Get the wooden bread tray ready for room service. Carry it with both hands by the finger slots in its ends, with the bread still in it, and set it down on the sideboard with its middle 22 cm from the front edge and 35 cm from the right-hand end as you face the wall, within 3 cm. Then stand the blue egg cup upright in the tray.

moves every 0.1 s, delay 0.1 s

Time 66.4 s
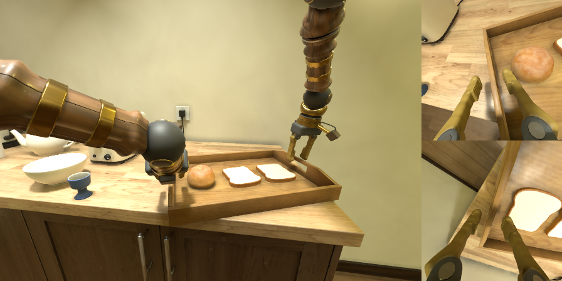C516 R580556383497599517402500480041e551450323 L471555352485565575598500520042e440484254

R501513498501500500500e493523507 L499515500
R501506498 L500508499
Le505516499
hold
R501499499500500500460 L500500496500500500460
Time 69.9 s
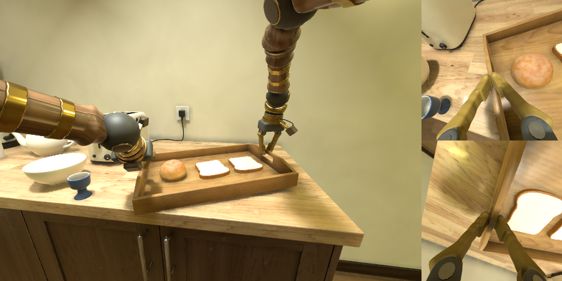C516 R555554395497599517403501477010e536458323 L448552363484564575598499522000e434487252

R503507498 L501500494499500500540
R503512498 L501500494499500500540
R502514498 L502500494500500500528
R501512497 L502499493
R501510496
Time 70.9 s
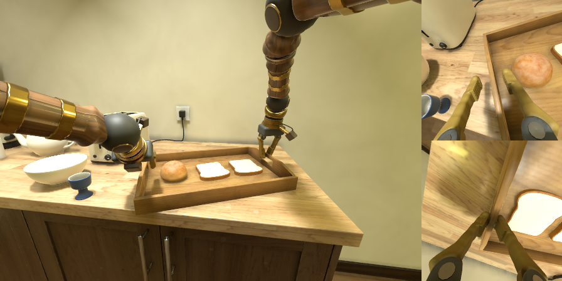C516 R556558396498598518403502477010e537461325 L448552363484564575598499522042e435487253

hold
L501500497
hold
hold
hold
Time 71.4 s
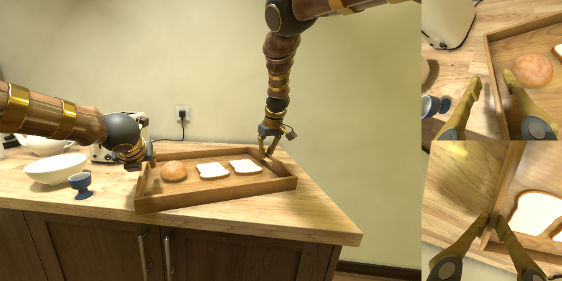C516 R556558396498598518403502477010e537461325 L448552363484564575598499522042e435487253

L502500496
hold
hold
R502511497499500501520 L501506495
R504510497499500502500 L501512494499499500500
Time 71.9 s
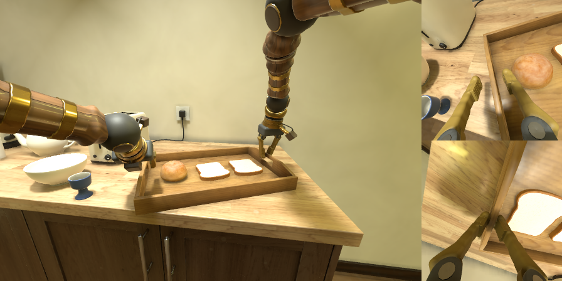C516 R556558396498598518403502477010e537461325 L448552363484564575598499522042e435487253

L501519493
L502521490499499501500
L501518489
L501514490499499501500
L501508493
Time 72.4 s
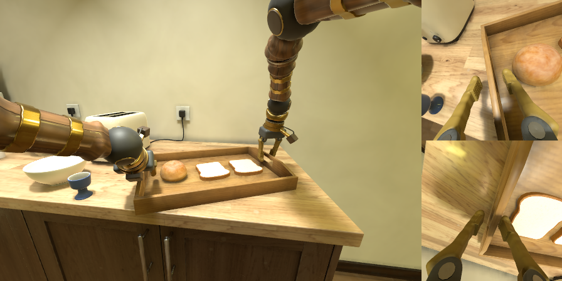C516 R556560396496598517403500477030e539462325 L448560362483564574597500523042e437492253

hold
hold
R501498497500500500470 L501498492500500500460
L501499492500500500460
L501498493500500500462
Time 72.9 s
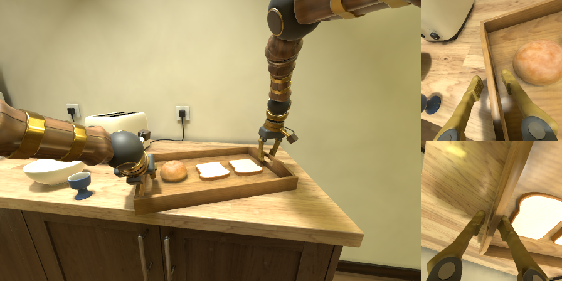C516 R556561396496598517403500477009e539462325 L447561362482565574597500523021e438493253

hold
hold
hold
R503497498 L500500492
hold
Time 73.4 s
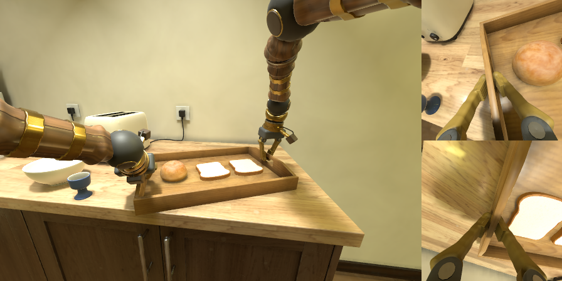C516 R556561395496599516403500477002e539462325 L448561362483565574597500523006e438493253

hold
hold
R503493498 L500496492
R503488498 L500492493
R503481499 L499485493
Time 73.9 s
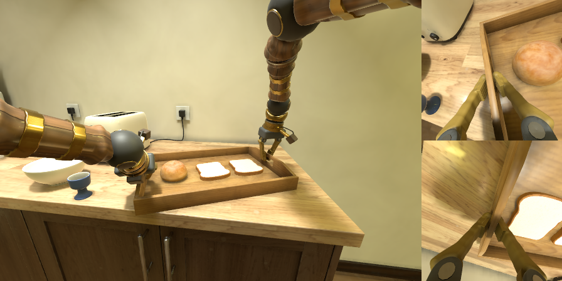C516 R556561395496599516403500477002e539462324 L448560362483565574597500523006e438493253

R503475499 L499477494
R502474501 L499474495
R502476502e495509501 L499476497
R502483505e496516503 L499484500
R502491506e497522504 L498491501
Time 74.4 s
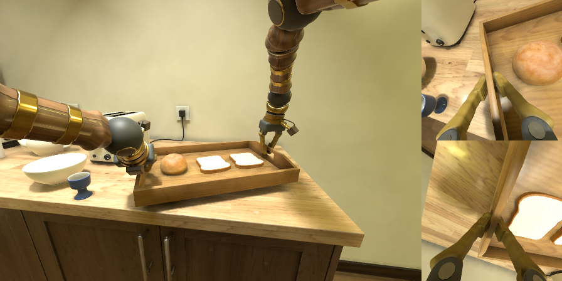C516 R556554396496599516403500477002e539458323 L448554363483565574597499523006e436489253

R502501505 L498501499
R503508503 L499508497
R503513500 L499512494
R503513499 L499513492
R503511498 L499510491500500501500
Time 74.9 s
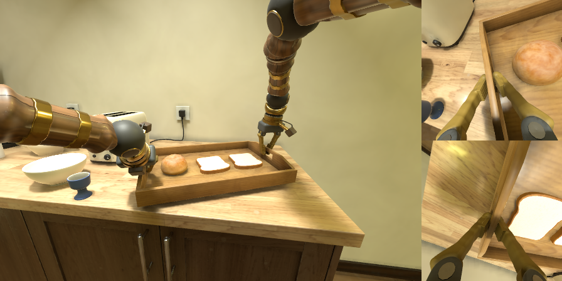C516 R556558399496599516403500476002e539463325 L448558365483565574597499523006e441493253

R503508497 L500507490
R503505497 L500503491e513525497
R503503497 L500503490e511529495
R502500498 L499503490e510528495
hold
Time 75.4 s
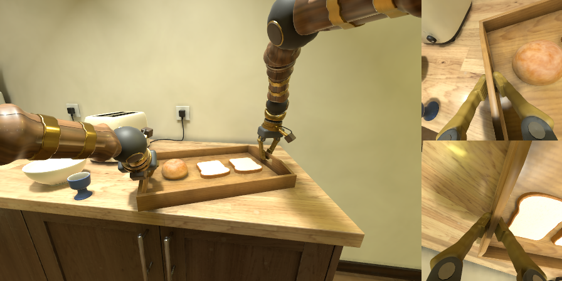C516 R556561399496599516403500477002e539466325 L448561365483567573597500523006e443497253

hold
hold
hold
R501498497 L501497490500500500500
hold
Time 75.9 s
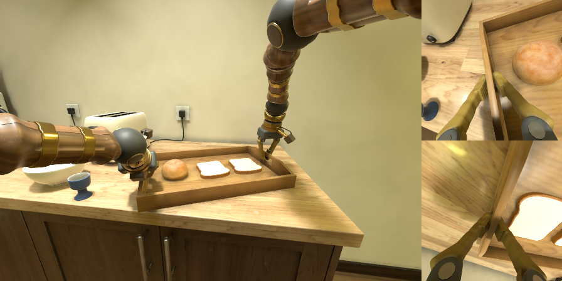C516 R556562399496599516403500477001e539466326 L448561366483566573597500523006e442500252

hold
hold
L502497490
hold
hold
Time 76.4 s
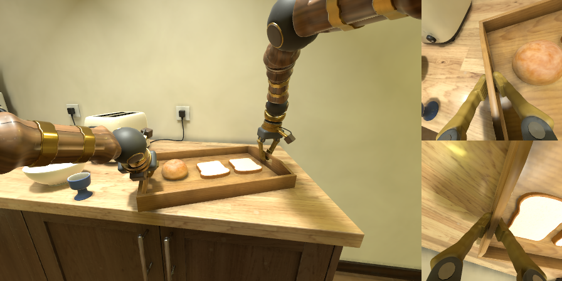C516 R556562399496599516403500477001e539466326 L448561365483566573597500523006e442500252

hold
R501498497500500500519 L502497490501500500519
hold
hold
hold
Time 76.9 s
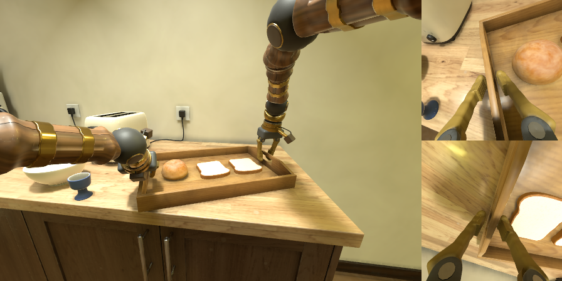C516 R556562399496599516403500476025e539466326 L448561365483566573597500523025e441500252

R502499497501500500515 L502497492500500500515
R502496497 L501497491
R502491497501500501507 L500497489501500501507
R502486497 L500494487
R503482496 L501488485
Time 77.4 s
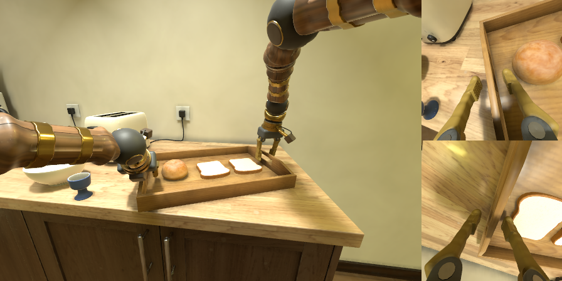C516 R556561399496598517403500476042e539466325 L448561365483565574597500523042e441500252

R502475496 L502475485501500500500
R502466496 L503460486501500500504
R502456496 L497450484
R502449496 L487445480500500501511
R502449496 L472455474501500501500
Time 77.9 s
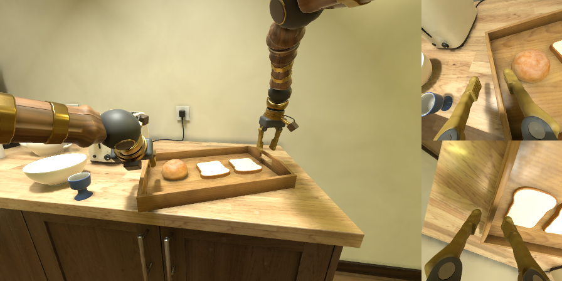C516 R556549398495598517403500476042e539458324 L448548361482564575597500523049e431493250

R501455497e493494495 L457470469502500501512
R501465497 L445486466503500500500
R500476497 L439495465503500500512
R501485497 L438500465503500501500
L440502466503500501500
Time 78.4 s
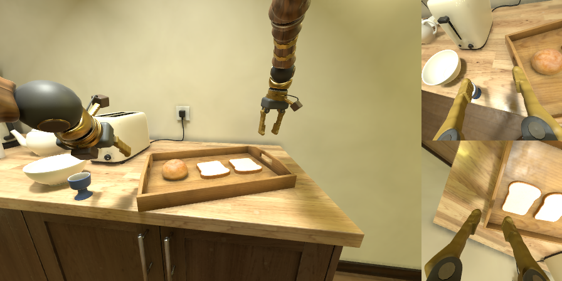C516 R556534398495598517403500476042e538448320 L428538350482561577597499523079e411485240

R502496498 L449509472
L463519482
L479524491
L491523497
L498516498
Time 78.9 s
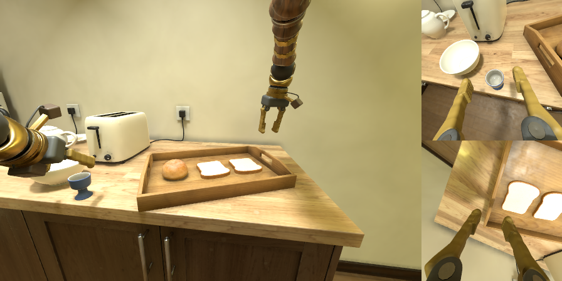C516 R556533398496598517403500476042e538447319 L411544343482559579597499523079e398487228

hold
hold
hold
hold
hold
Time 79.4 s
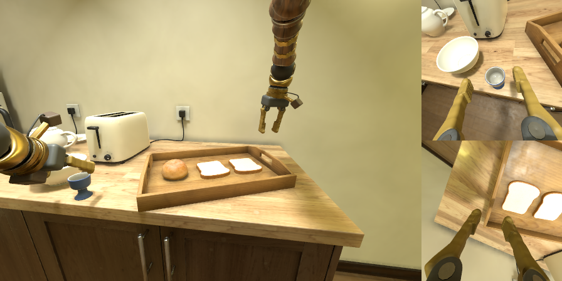C516 R556533398495598517403500476042e538447319 L410546343481559579597500523079e399490228

hold
L502500496
hold
hold
hold
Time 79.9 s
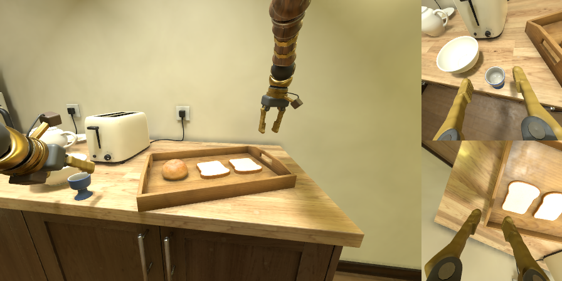C516 R556533398496598517403500476042e538447319 L410546343481559579597500523079e399490228

hold
L502504499
L501510502500500500497
L500519508
L499526512500500501497
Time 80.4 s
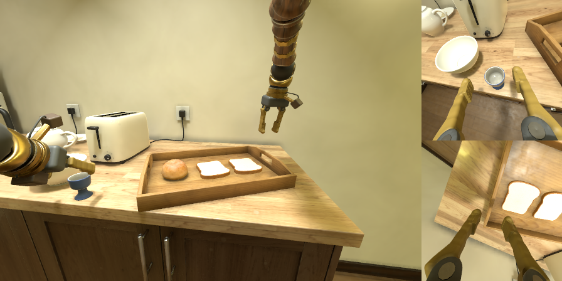C516 R556533398495598517403500476042e538447320 L410548344481559579597500523076e399490229

L499529514
L499526512
L500520507
L501513503
L502508499499500500500
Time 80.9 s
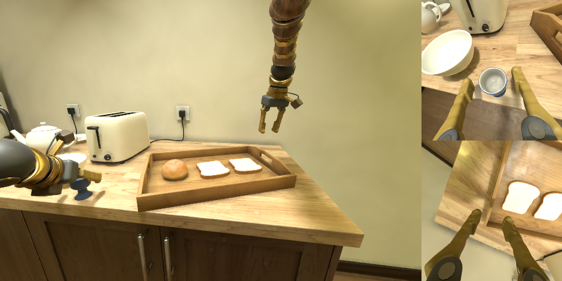C516 R556533398496598517403500476042e538447319 L409558350481558579597500523075e406497234

hold
hold
L503501495499500500463
hold
hold
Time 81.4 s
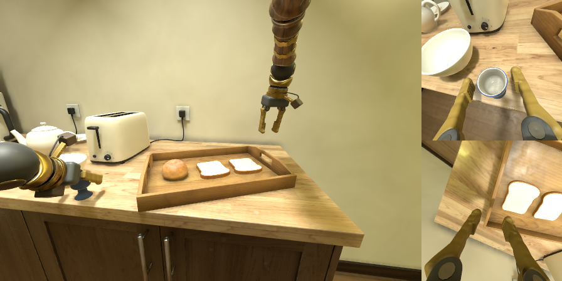C516 R556533398496598517403500476042e538447319 L409559351481559579597500523066e408498235

hold
hold
hold
L502500495500500500493
L502495495500500500504
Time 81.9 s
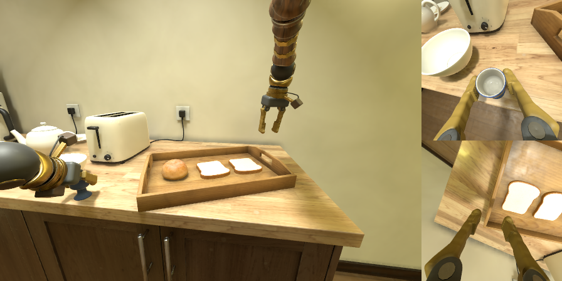C516 R556533398496598517403500476042e538447319 L409559351481559579597500523043e408498235

L503487495
L503472495
L504459495e501480507
L512449496e501475506
L524446497
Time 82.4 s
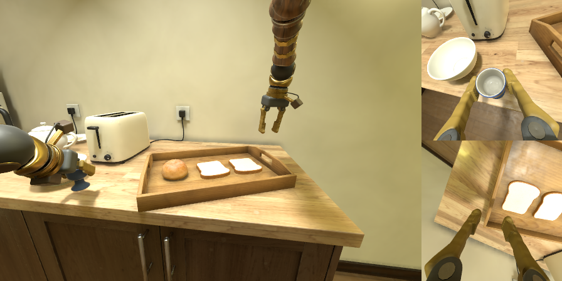C516 R556533398496598517403500476042e538447319 L409548351481558579597500523043e405491234

L542458499
L556474500
L567489501
L571496502
L572499502
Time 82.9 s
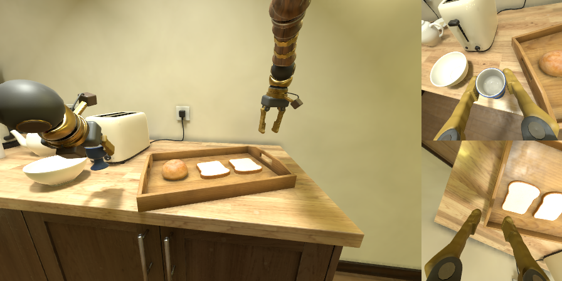C516 R556533398496598517403500476042e538447319 L427537351481559579597500523043e408485238

L573500501
L573500501
L572501501
L569507501
L563514500
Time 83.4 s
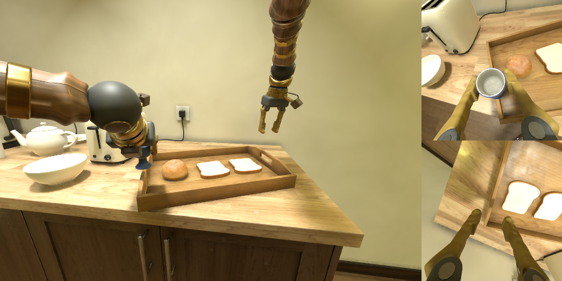C516 R556533398496598517403500476042e538447319 L456537353481559579597500523043e422486247

L545524499
L527529498
L511528497
L504521497
L501512497
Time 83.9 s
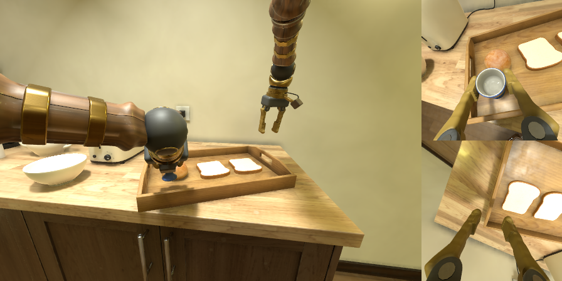C516 R556533398496598517403500476042e538447319 L470547353481559579597500523043e435492252

hold
hold
hold
hold
L501505497
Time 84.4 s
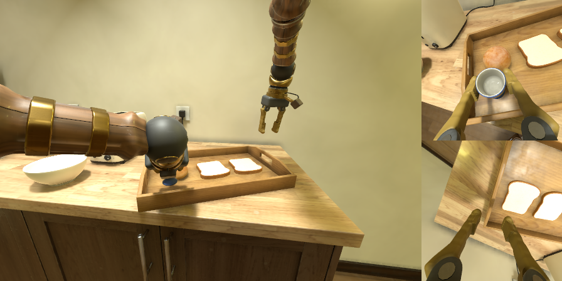C516 R556533398496598517403500476042e538447319 L470549353481559579597500523043e436494252

L501511497
L501517497
L501519497
L501517497
L501513497500500500522
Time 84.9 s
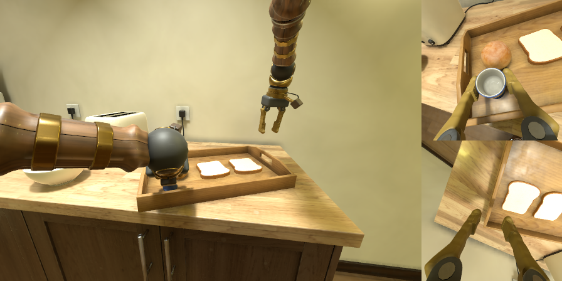C516 R556533398496598517403500476042e538447319 L470555353481559579597500523043e437498252

hold
L500504497
hold
L501500497
L502495494
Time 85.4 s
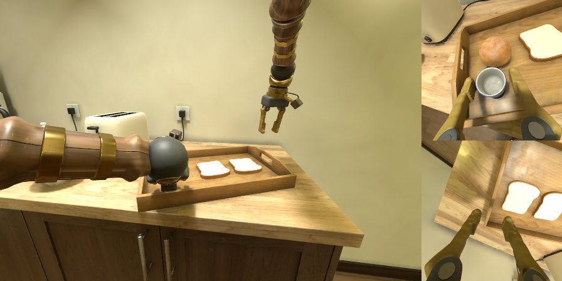C516 R556533398496598517403500476042e538447319 L470557353481559579597500523065e438499252

L503490489500500501504
L505481480
L508472472500500500505
L509462467
L509455467500499500504
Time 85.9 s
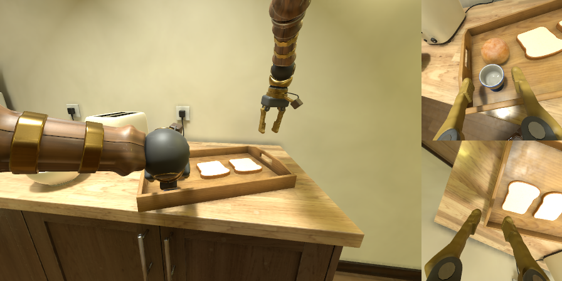C516 R556533398495598517403500476042e538447319 L472549345481558579597500523075e432494251

L508455470
L507459476
L505469482
L504479488
L502488493
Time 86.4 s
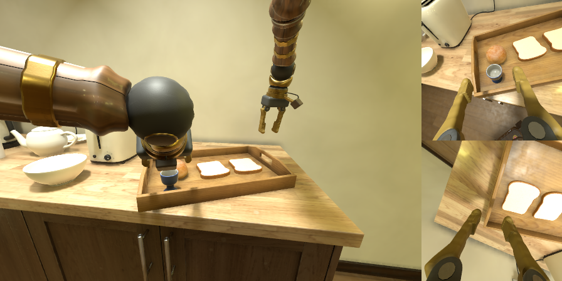C516 R556533398495598517403500476042e538447320 L474535337480558579597500524079e426485250

hold
hold
hold
hold
hold
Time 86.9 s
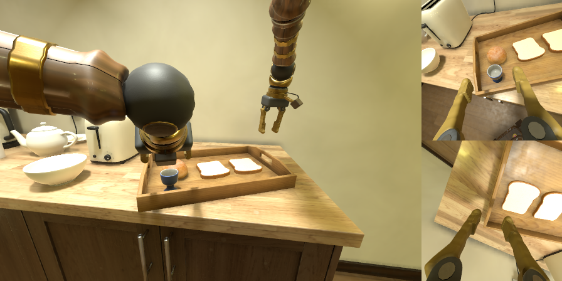C516 R556533398496598517403500476042e538447319 L474533336480558579597500524079e426484250

hold
hold
hold
hold
hold
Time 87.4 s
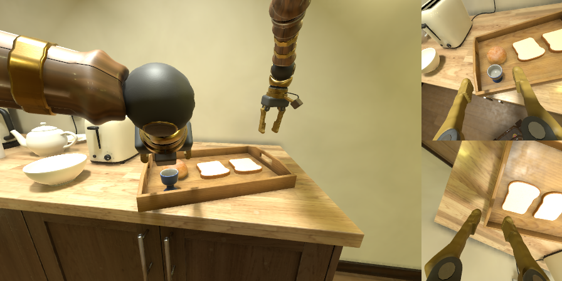C516 R556533398495598517403500476042e538447319 L474533336480558579597500524079e426484250

done
